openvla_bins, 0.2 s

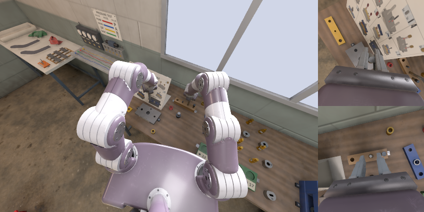R 254 -66 910, 26 16 95, 84 45 -30, 34. L -77 -116 842, -14 11 98, 95 -27 17, 19. Base. Camera 887, 0 -54 -84

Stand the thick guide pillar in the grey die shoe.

128 128 128 128 128 128 92 98 147 142 128 118 114 0 128 128 128
